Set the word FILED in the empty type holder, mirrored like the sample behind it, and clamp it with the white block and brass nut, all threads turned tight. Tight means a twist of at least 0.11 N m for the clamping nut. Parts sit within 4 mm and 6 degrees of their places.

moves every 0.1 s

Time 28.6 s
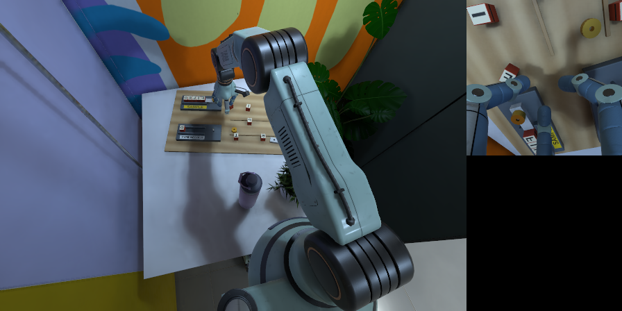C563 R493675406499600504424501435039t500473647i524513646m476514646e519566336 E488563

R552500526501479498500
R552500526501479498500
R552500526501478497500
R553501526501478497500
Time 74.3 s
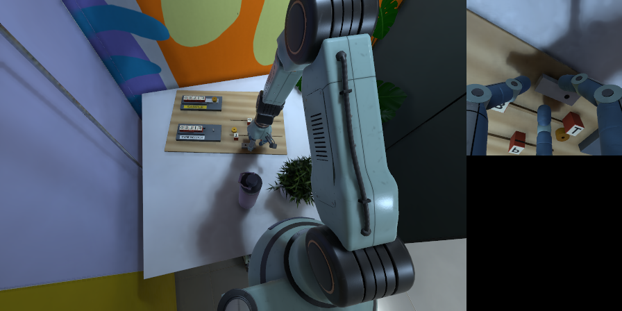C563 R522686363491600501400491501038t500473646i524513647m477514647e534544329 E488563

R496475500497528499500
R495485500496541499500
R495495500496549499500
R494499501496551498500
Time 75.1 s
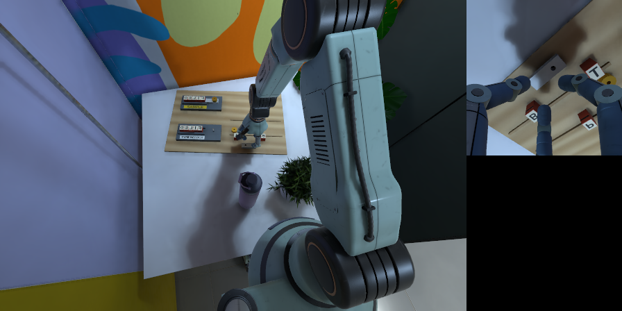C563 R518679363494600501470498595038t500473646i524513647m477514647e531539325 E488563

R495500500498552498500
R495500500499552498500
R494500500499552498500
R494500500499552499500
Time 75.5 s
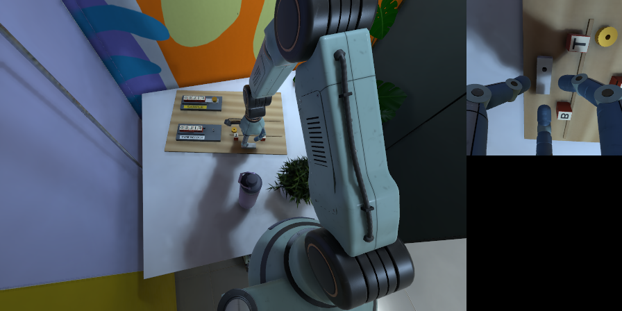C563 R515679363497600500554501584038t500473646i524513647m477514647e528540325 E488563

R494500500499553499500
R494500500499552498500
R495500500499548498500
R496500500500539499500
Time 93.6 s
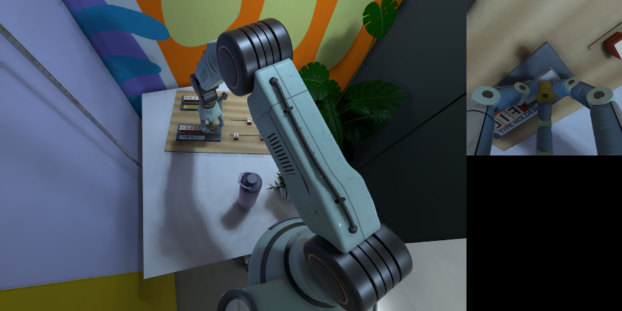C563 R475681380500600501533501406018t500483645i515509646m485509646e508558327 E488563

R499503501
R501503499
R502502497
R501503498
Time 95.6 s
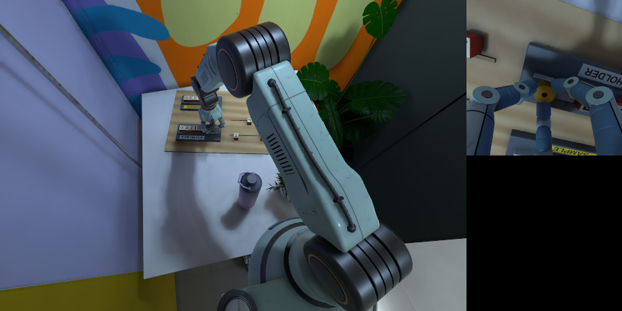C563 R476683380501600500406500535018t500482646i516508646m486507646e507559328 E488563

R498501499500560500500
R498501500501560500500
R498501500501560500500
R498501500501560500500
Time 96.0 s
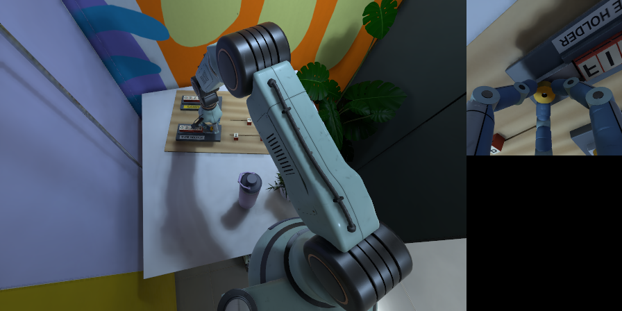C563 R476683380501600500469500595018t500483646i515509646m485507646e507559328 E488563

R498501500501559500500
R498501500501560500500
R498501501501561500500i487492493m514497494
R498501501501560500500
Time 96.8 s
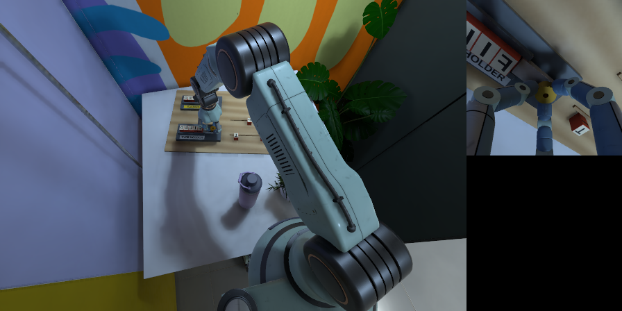C563 R476683379501600500600499509018t500484645i516509646m486509646e507560328 E488563

R499500501501560500500
R499500501501560500500
R500501501501555500500
R500500501501534500500
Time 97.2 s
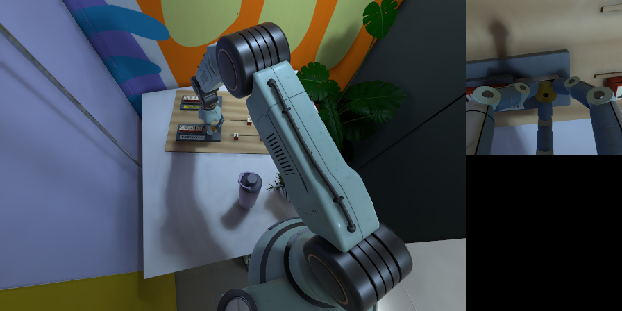C563 R475683380500600500574500433018t500484645i516509646m486509646e507560328 E488563

R500500501500513500500
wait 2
Rt500505498i489494495m509496496
Rt500502499i496498498m503499498
Rt500499500i501500500m499501500
Rt500497500i503501500m498502500
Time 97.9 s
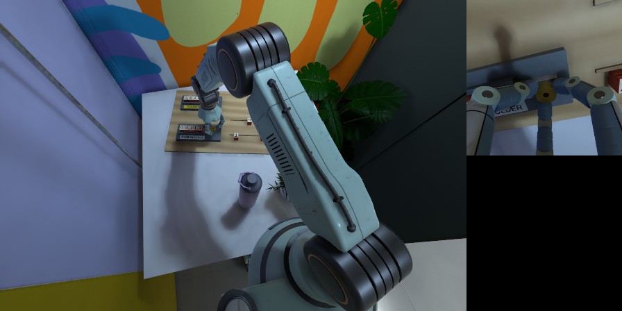C563 R475683380500600500571500429020t500483646i517510647m485510646e507560328 E488563

Rt500495500i504502500m496502500
Rt500493500i504503499m494503500
Rt500495501i503502500
Ri501501500
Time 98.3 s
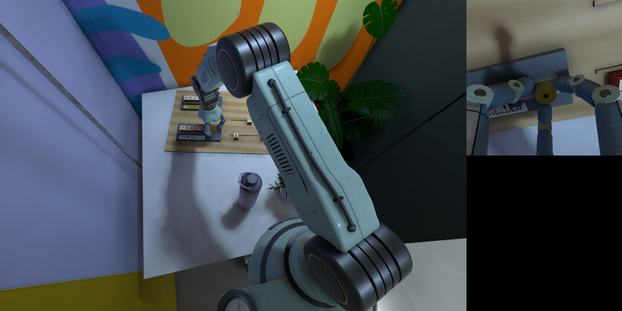C563 R475683380500600500571500429031t500477646i521512646m481512646e507560328 E488563

Rm499500500
hold
R500499500500496500500
R500498500500475500500
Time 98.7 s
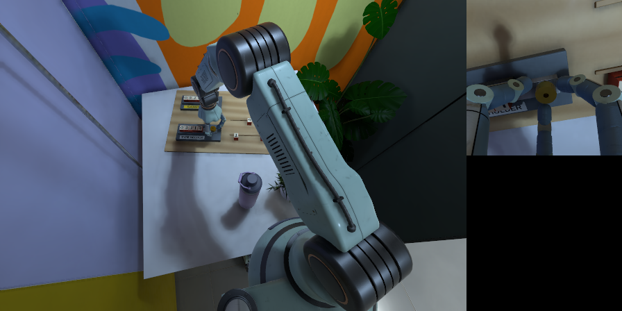C563 R475683380500600500572500431034t500475646i522512647m479513646e507560328 E488563

R500498500500453500500
R500499499499442500500
R500499500499441500500
R500500500499440501500
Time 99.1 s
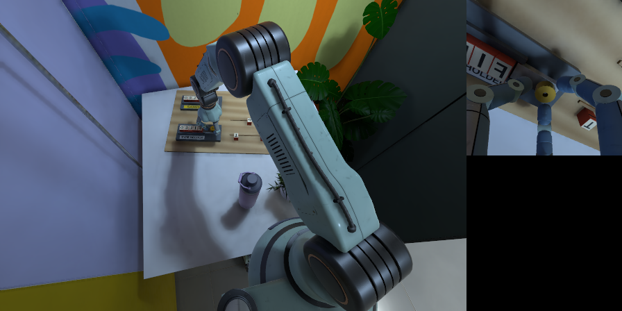C563 R475682380500600500599500514034t500475646i522512647m478513646e507559328 E488563

R500500500499440501500
R500500500500440500500
R500499500500441500500
R500499500499441500500
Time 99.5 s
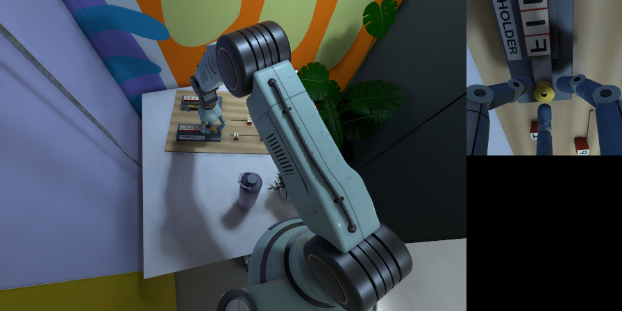C563 R476682380501600500551499586034t500475647i522512647m478513646e507559327 E488563

R500500500499440500500
R500500500499441501500
R500500500499441501500
R500499500499441500500
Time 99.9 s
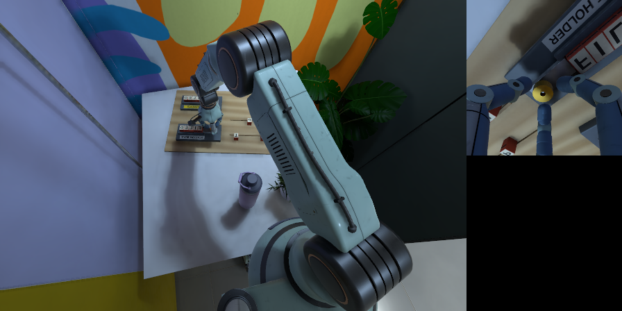C563 R476682380500600500465500594034t500475647i522512647m478513646e508559327 E488563

R500499500499440500500
R500500500499440500500
R500500500500441500500
R500500500500441501500
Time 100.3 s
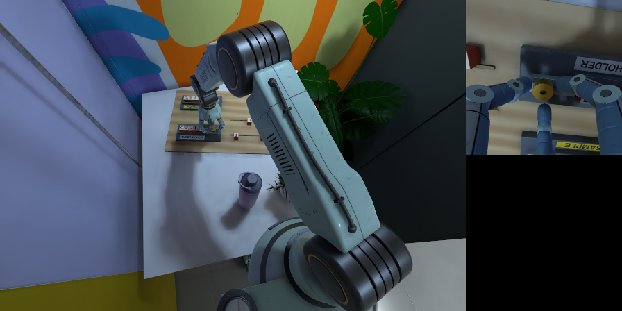C563 R475682380500600500405500531034t500475647i522512647m478513646e507559327 E488563

R500499500499441501500
R500499500499440500500
R500500500500440500500
R500500500500440500500
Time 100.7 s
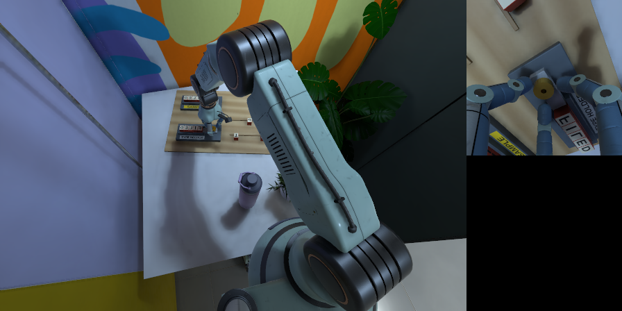C563 R476681380500600500417500445034t500475647i522512647m478513646e508558327 E488563

R500500500499440500500
R500500500499441500500
R500500500499440500500
R500500500500440501500
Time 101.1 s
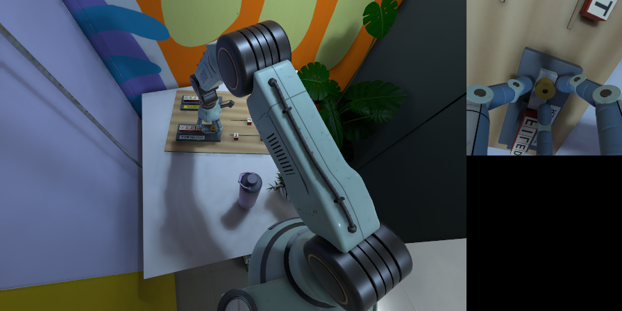C563 R475681380500600500492500400034t500475647i522512647m478513646e507559327 E488563

R500500500500445501500
R500500500500466500500
R500500500500487500500
hold
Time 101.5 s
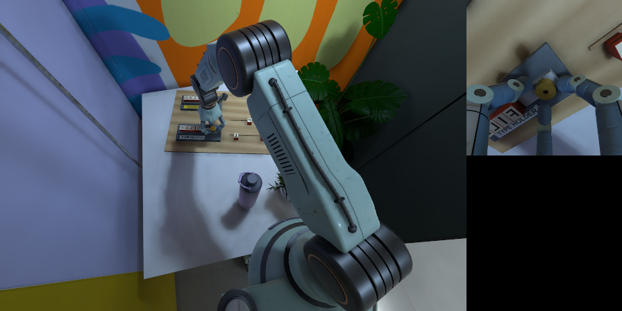C563 R476681380500600500533500406034t500475647i522512647m478513646e508558327 E488563

hold
R501502500t500505500i496498500m503498500
R501503500
Rt500505500i496498500m503498500
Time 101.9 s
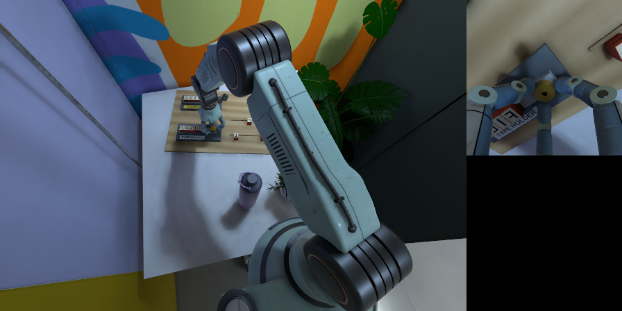C563 R476682380500600500533500406027t500480647i519511647m481511646e508559328 E488563

Rt500505500i496497500m503498500
Rt500505500i496497500m503498500
R500500500500504500500t500505500i499500500m503498500
R500500500500523500500t500499499m504498500
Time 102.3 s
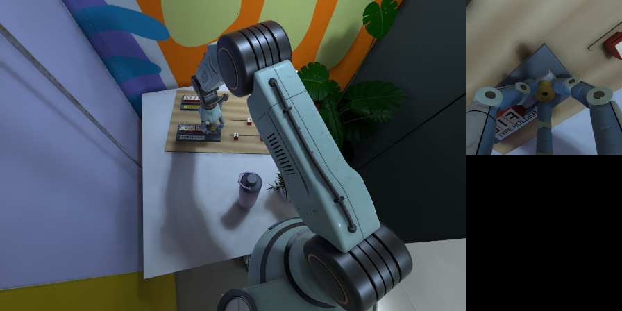C563 R476682380500600500526500404021t500483647i517510647m483510647e508559328 E488563

R500501500500544499500t500503498i495497498m502498499
R501501500500554499500t500507497i491494496m506496497
R500500500500555500500t500511496i488493494m509495495
R500500500501555500500i488493494m509495495
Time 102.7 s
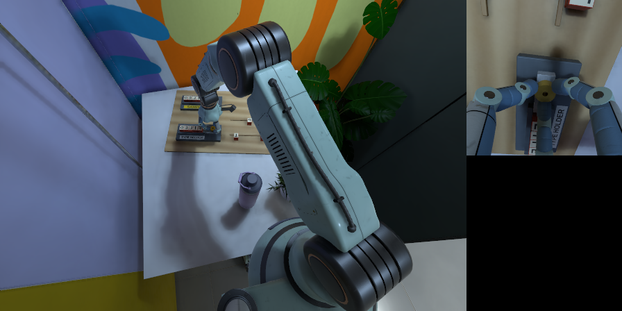C563 R476682380500600500450500413019t500484647i516509647m485509646e508559328 E488563

R500500499501555499500
R500500499500556499500
R499500500500555500500
R499500500501555500500
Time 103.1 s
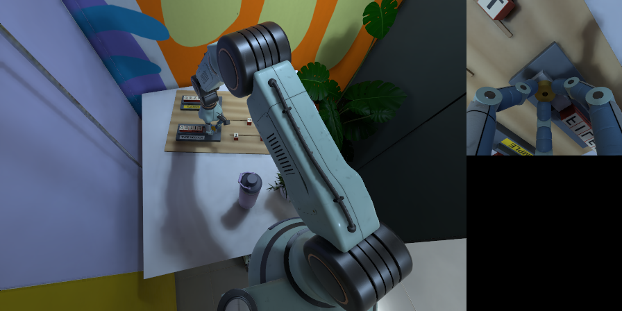C563 R476682380500600500405500469018t500483647i516509647m485508646e508559328 E488563

R499500500501556500500
R499500500501555500500
R499500500501555500500
R499500500500555500500
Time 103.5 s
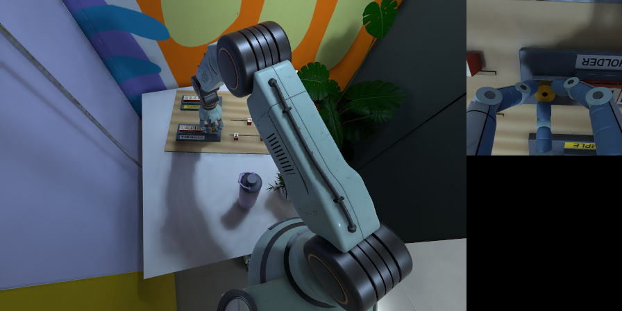C563 R476682380500600500419500558019t500483647i515509646m485508646e508559328 E488563

R499500500500556500500i490492495
R499500501501556500500
R499500501501555499500
R499500501501555499500
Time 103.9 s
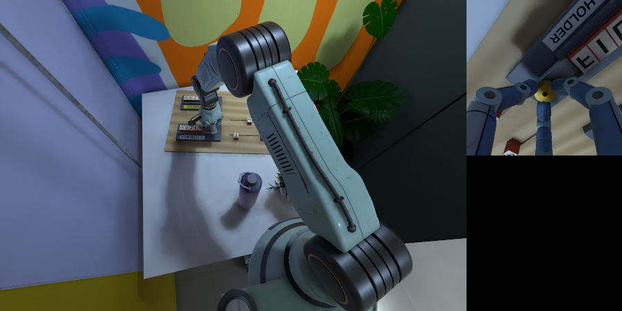C563 R476683380501600499489501599019t500483647i516509647m485508646e507559328 E488563

R499500501501556500500
R499500501501555500500
R500500501501555500500
R500500501501556500500
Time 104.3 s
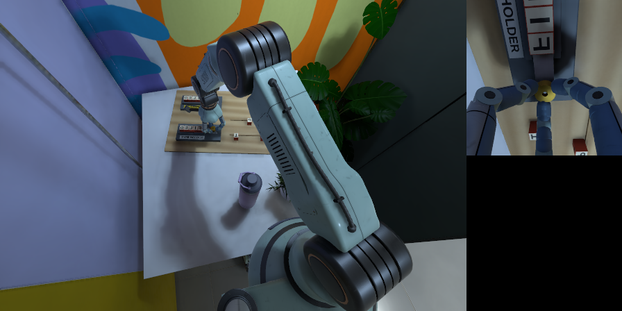C563 R476683379500600500566500575019t500483647i516509647m485508646e508559328 E488563

R500500501501556499500
R500500501501556499500
R500500501501555500500
R500500501501555500500
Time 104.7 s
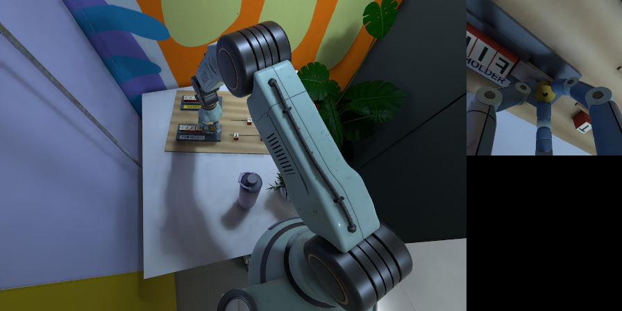C563 R476683379500600500600500501019t500483647i516509647m485508646e508559328 E488563

R500500501500555499500
R501500501500555499500
R501500501501552500500
R501500500501533500500
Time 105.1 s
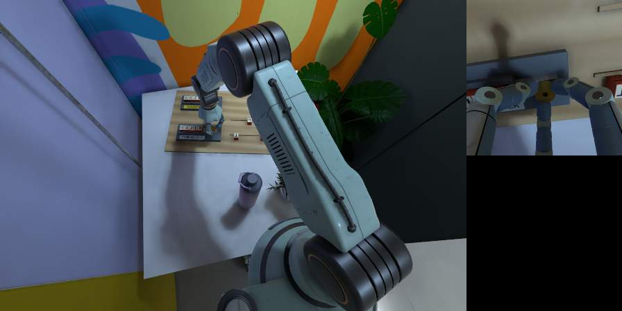C563 R476683380500600500573500431019t500483647i515509647m484508646e508559328 E488563

R501500500500511500500i490491495m509496496
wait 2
Rt500505498i495495497m505498498
Rt500501500i500500499m501500500
Rt500498500i502501500m498501500
Rt500496500i504502500m496502500
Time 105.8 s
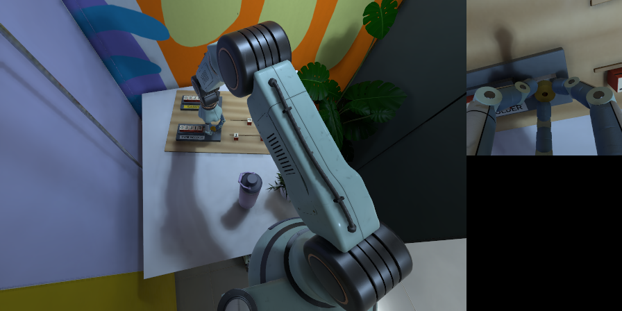C563 R476682380500600500570500428022t500482647i517510647m483509646e508559328 E488563

R500500500t500492500i506503500m494504500
Rt500493499i505503500m494504500
Rt500496499i502502500m498502500
R500500500
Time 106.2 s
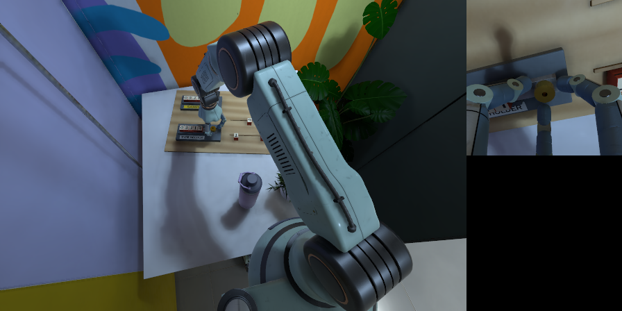C563 R476682380500600500570500429035t500474646i522513647m478513646e508559328 E488563

Rt500501500
hold
R500499500500487500500
R500498500500463500500
R500498500499446500500
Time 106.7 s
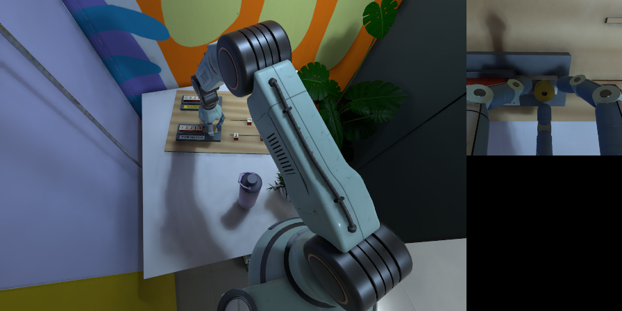C563 R476682380500600500591500459034t500475646i522513647m478513646e508559328 E488563

R500499500499441500500
R500500500499441500500
R500500500499440501500
R500500500499441501500
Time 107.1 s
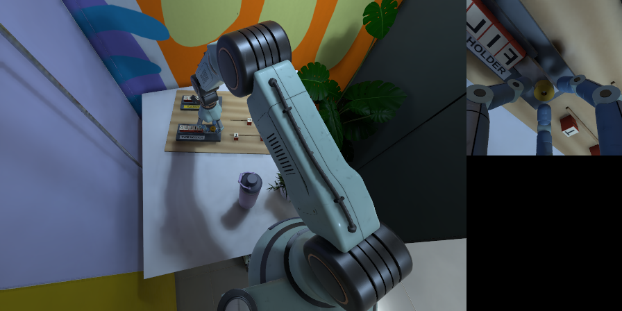C563 R476682380500600500594500535034t500475646i522513647m478513646e508559328 E488563

R500500500500441501500
R500500500500440500500
R500500500499440500500
R500500500499441500500
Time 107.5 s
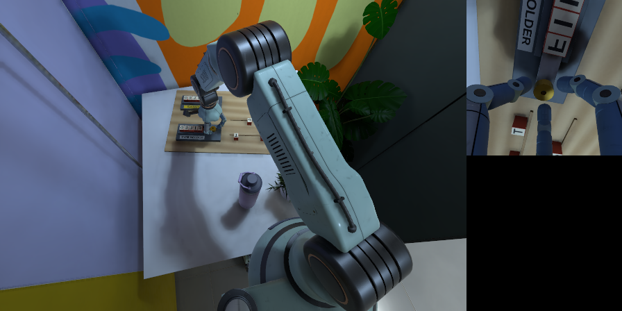C563 R476682380500600500531500595034t500475646i522513647m478513646e508559328 E488563

R500500500499441501500
R500500500499440501500
R500500500499440500500
R500500500500441500500
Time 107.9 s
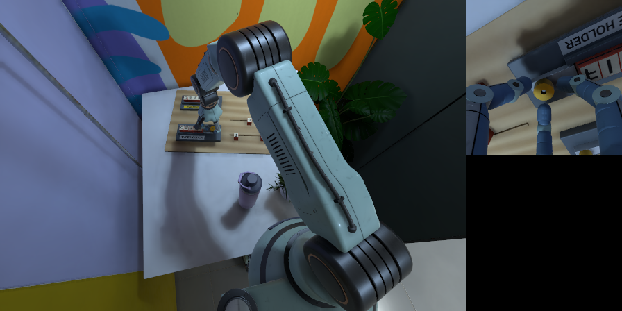C563 R476682380500600500436500577034t500475646i522513647m478513646e508559328 E488563

R500500500500440500500
R500500500499441500500
R500500500499441500500
R500500500499441501500
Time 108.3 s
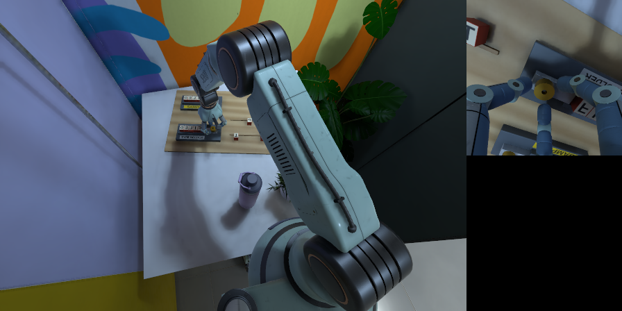C563 R476682380500600500400500499034t500475646i522513647m478513646e508559327 E488563

R500500500499441501500
R500500500499440500500
R500500500500440500500
R500500500500440501500
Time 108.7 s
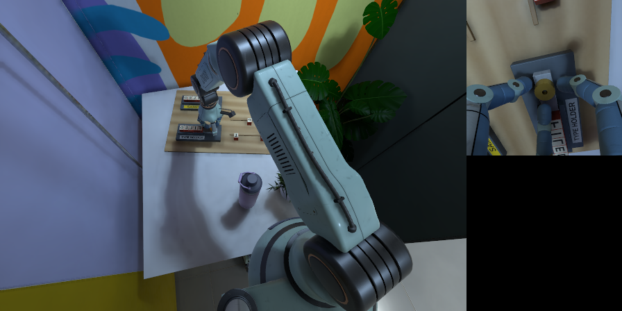C563 R476682380500600500430500428034t500475646i522513647m478513646e508559328 E488563

R500500500499441501500
R500500500499441500500
R500501500500440500500
R500501500500454500500
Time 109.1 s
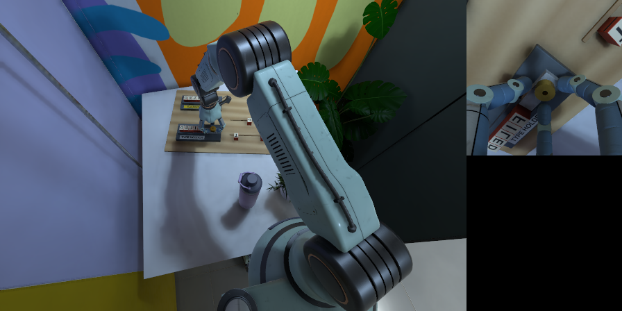C563 R476682380500600500521500402034t500475646i522513647m478513646e508559328 E488563

R500500500500478500500
hold
hold
hold
R500501499t500505500i495497499m503498500
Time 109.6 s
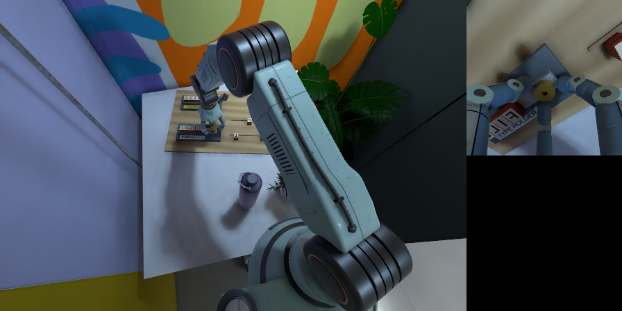C563 R476682380501600500531500405034t500475646i522513647m478513646e508559328 E488563

R501501499500500501500
R501501500t500505500i496497500m503498500
Rt500505500i496498500m503498500
Rt500505500i497498500m503498500
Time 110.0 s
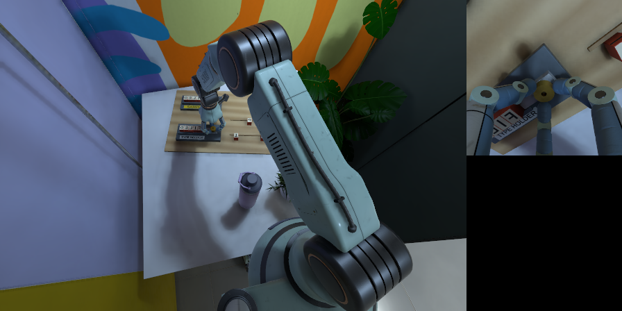C563 R476682380500600500532500405023t500481647i517510647m482511646e508559328 E488563

R500500500500504500500t500499500i496497500m504498500
R500500500500525500500t500499500i501500500m504498500
R500501500500547499500t500504498i496498498m503498498
R500501500500557499500t500509497i492496496m506495497
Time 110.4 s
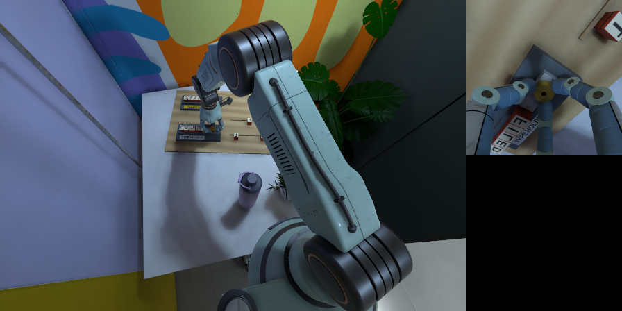C563 R476682380500600500495500400021t500481647i516509647m484510647e508559328 E488563

R500500500500559500500t500512495i489494494m509493494
R500500500501560500500
R500500500501559499500t500510496
R499500500500560499500t500509496
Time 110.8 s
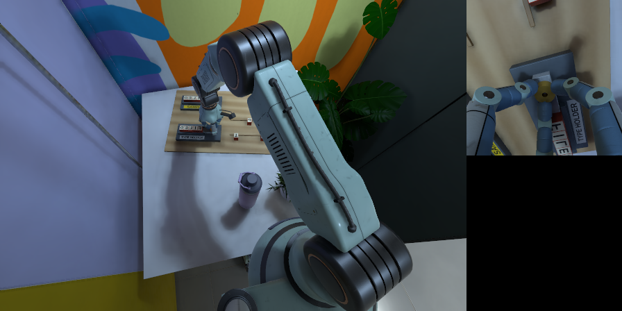C563 R476683380500600500427500432019t500483646i515509646m485510646e508559328 E488563

R499500500500560500500m508493495
R500500500500560500500
R500500500501560500500
R499500500501559500500
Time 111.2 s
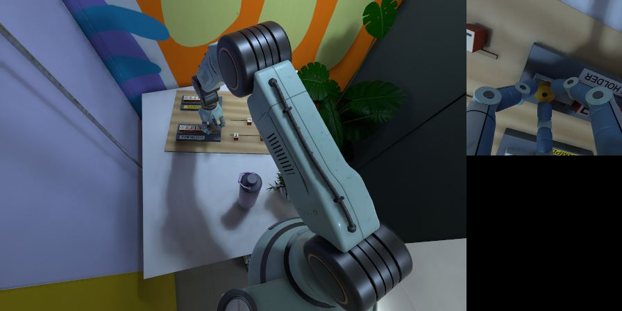C563 R476683379500600500401500515019t500483646i515508646m485509645e508559328 E488563

R500500501500560500500
R500500501500560500500
R500500501500559499500
R500500501500559499500
